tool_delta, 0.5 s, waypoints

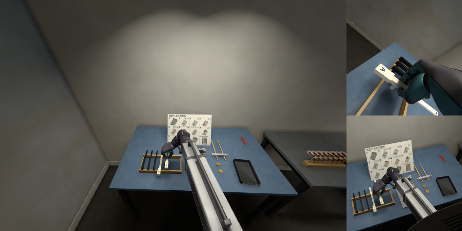R -43 731 540, 0 100 -1, -100 0 2, 8, tips 15 36 122, 24 59 122, 7 59 123, -8 30 73, -16 30 64. Base. Camera 872, 0 56 83, 100 0 0

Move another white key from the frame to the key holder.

R499511548499500500492t502513495i499493498m499494498r500500499l501500501 B500500500
